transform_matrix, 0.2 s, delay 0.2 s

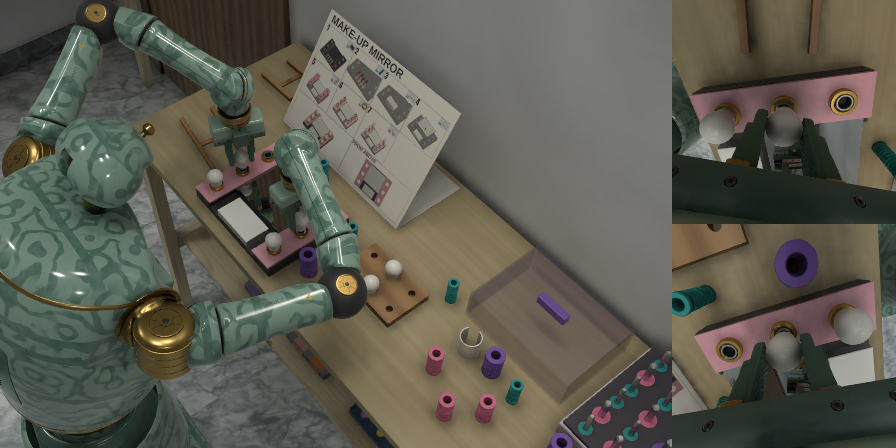R 529 -70 83, -1 -1 -100, -100 6 1, 34. L 528 150 84, 0 -1 -100, 94 -35 0, 34. Base. Camera -61 -946 1438, 38 48 -79, 79 -61 0
right matrix: -0.063 -0.998 -0.008 0.529 -0.998 0.063 -0.015 -0.070 0.015 0.007 -1.000 0.083; gripper: 0.034
left matrix: 0.348 0.937 0.002 0.528 0.937 -0.348 -0.007 0.150 -0.006 0.004 -1.000 0.084; gripper: 0.034
base: 0.000 0.000 0.000

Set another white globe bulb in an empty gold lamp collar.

right matrix: -0.064 -0.998 -0.006 0.530 -0.998 0.064 -0.014 -0.070 0.015 0.005 -1.000 0.075; gripper: 0.031
left matrix: 0.348 0.937 0.001 0.528 0.937 -0.348 -0.007 0.151 -0.007 0.004 -1.000 0.075; gripper: 0.031
